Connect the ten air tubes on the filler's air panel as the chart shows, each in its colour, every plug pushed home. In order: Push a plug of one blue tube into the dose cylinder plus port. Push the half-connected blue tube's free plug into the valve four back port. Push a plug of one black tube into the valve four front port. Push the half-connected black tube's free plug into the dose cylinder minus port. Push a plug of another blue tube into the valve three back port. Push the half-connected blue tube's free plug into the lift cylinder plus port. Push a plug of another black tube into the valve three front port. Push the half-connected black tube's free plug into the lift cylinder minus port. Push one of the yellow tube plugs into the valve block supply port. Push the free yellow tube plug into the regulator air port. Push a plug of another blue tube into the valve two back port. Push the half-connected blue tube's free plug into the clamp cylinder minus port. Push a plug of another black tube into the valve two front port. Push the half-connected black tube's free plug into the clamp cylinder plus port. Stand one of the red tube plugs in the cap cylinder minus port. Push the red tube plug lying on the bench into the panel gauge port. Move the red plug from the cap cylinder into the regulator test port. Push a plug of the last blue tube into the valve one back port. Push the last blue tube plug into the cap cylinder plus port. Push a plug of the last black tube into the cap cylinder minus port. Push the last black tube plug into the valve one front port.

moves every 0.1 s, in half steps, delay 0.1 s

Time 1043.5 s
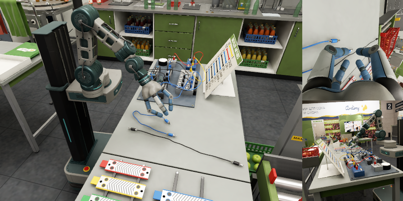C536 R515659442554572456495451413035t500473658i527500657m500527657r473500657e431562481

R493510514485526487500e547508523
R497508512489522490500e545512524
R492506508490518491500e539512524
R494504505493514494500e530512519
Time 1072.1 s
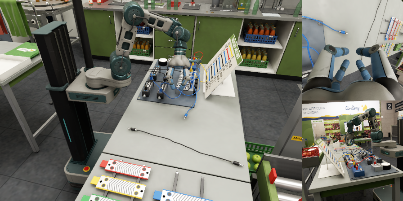C536 R533646472487581443418458460036t500473658i528500657m500528657r473500658e487568516

R506564493468500508500
R504554498481498506500
R503532501491498504500
hold
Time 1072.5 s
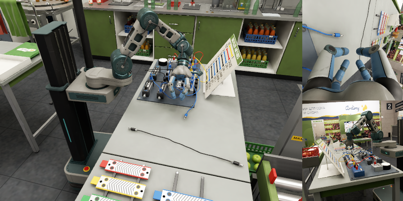C536 R534658470481567428420447471036t500472658i528500657m500528657r473500658e498575522

hold
hold
R518512487498504501500
R540524476492510501500
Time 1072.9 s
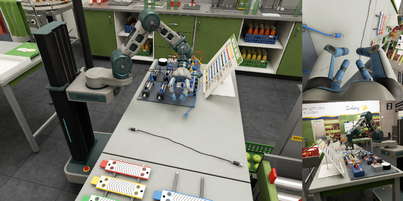C536 R535659470481567428420447472036t500473658i528500657m500528657r473500658e500576522

R552540468486516504500
R550550469485518505500
R532558475488514503500
R516558482492508501500
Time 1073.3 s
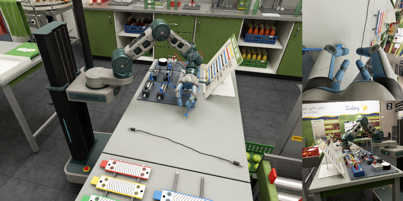C536 R544668464471560425419443486036t500472658i528500657m500528657r473500658e517595523

R505546491
R504534498t500503499i497500500m500497500r503500499
R502524499t500504499i495500499m500495499r506500498
R499518498t500503500i497500500m500497500r503500500
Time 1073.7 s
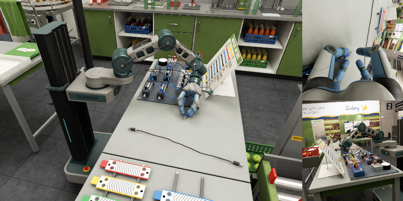C536 R546677462469557424419442490034t500474657i527500657m500527657r474500658e520602523

R500516500t500503499i495500498m500495498r506500498
R500518500t500506498i489500495m500489495r510500496
R500518500t500508496i483500492m500484492r514500493
Rm500486493r513500493
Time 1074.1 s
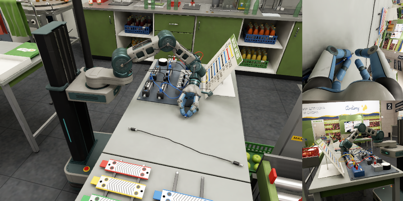C536 R546678462469557424418443490019t500481655i518500654m500518654r481500655e520603523

R497502499i492500496m500492496r513500494
R498478501
R498468501
R498478501t500504499i503500502m500502502r506500498
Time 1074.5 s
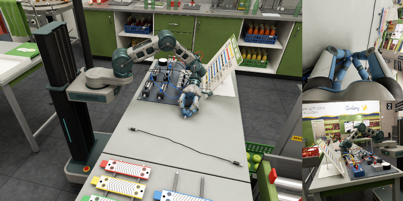C536 R546676462469558424419443489013t500480655i511500651m500511651r483500654e519600523

Rt500501500i507500504m500507504r501500500
Ri507500503
R500498500
Rt500504499i500500501m500500501r504500499
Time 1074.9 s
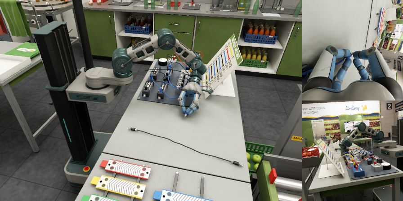C536 R546674462469558424419443489020t500478656i516500654m500517654r482500655e519600523

R500484500500494500500
R500460500502488499500
R498434501504478498500
R499414503506468499500t500505498i498500499m500498499r505500498
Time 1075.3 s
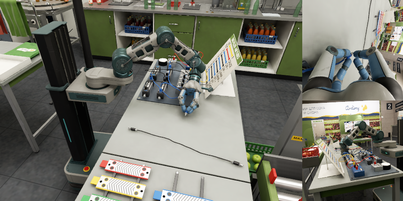C536 R546668462474558423419443484019t500478657i516500655m500516655r482500656e514591523

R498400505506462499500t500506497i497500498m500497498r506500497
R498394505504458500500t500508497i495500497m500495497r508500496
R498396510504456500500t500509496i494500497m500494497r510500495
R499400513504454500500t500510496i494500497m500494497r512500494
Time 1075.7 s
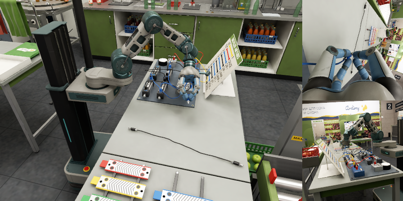C536 R546647463498562421428444458015t500479656i513500653m500513653r483500655e492571520

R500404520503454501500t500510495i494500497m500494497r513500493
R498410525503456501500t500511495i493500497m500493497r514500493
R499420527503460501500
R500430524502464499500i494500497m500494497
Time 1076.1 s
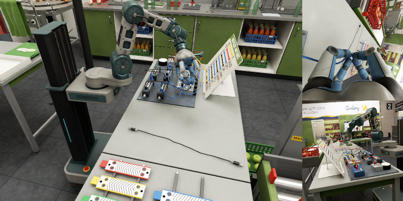C536 R547627468524564427447446435011t500480656i510500652m500510652r484500655e470562515

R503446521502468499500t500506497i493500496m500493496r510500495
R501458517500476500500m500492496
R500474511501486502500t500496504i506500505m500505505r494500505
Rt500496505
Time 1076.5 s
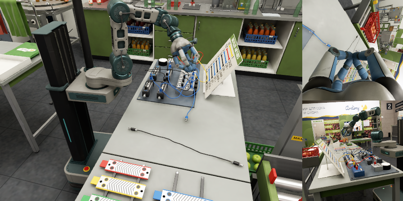C536 R547616472539564434462446425005t500487653i510500652m500511652r490500653e459561511

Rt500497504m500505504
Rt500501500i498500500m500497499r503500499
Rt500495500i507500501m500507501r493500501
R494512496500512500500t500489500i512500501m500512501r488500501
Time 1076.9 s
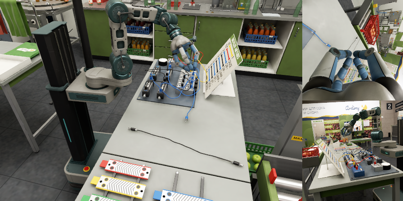C536 R547616473539565435463446424011t500484657i514500656m500514656r486500656e459561511

R490530491500524500500
R485548487500538500500
R479560483500548500500
R478570481498554501500
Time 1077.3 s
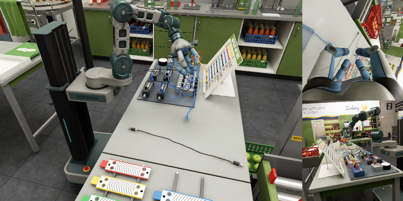C536 R544623470525565428448446434034t500473657i526500658m500526658r474500658e470562517

R479580478498554501500
R486590478500550500500
R489596476500544500500
R493590479500534500500
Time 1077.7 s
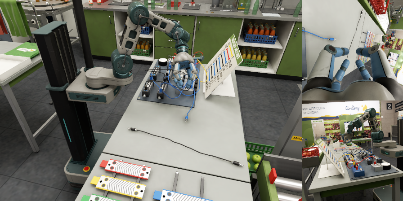C536 R540641465495564424427446459035t500473657i527500658m500527658r473500658e491570521

R495580485500526500500
R498564490500516500500
R499548494500508500500
R499526498
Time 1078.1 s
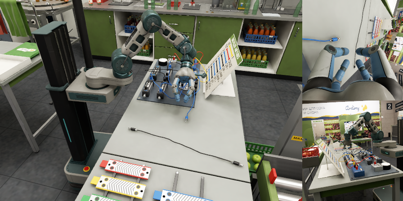C536 R538657462482564425421445473035t500473657i527500658m500527658r473500658e502578521

hold
R500500500
hold
R504502498
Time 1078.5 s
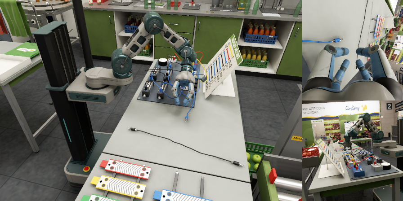C536 R538659462482564425421445473035t500473657i527500658m500527658r473500658e502578521

R514510492498500501500
R528524485494500501500
R535542480490500502500
R532552479488498503500
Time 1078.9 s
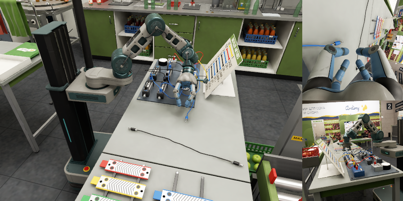C536 R542663460481562424421444475035t500473657i527500658m500527658r473500658e509584521

R521554482492498501500
R510552489
R502540495
R501530497t500503500i497500500m500497500r503500500
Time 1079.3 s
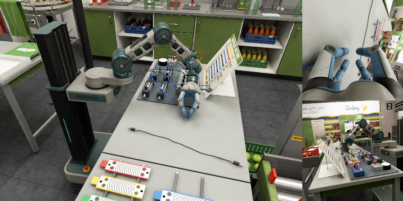C536 R546674457480558421422442477035t500473657i527500658m500527658r473500658e515593521

R500522500t500503499i494500498m500494498r506500498
R500516500t500503500i498500500m500497500r502500500
R500516500t500503499i494500498m500494498r505500498
R500518500t500504499i491500497m500491497r508500497
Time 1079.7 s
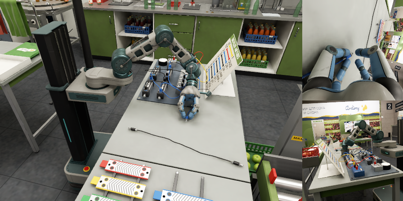C536 R546678457481558421421443477026t500478656i523500657m500523657r479500656e516595521

R500518500t500506497i486500493m500486493r512500494
Rt500506497i486500493m500486493r514500494
R500504500t500506497r513500493
R500482500r513500494
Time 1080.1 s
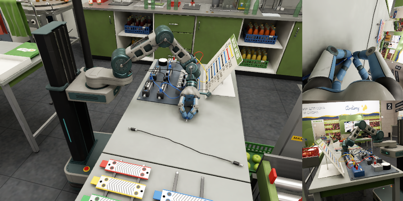C536 R546678457481558420421443477011t500481654i511500651m500511652r482500655e516595521

R500468500
Rt500503499i501500501m500501501r507500497
R498492501t500500501i506500503m500506503r503500499
hold
